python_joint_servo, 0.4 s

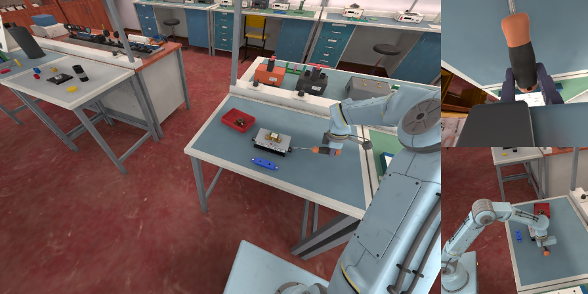R joints 6 36 15 95 -45 64 -83, 598 -8 69, 1 -23 -97, 100 0 1, 32. Torso joints 413. Camera 11 218 599, 60 28 -75, 42 -91 0
arm.servo_j([0.110, 0.626, 0.265, 1.658, -0.786, 1.112, -1.457])
arm.gripper.move(0.032)
torso.move(0.413)

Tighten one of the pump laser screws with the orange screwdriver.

arm.servo_j([0.116, 0.599, 0.285, 1.634, -0.762, 1.164, -1.500])
arm.gripper.move(0.022)
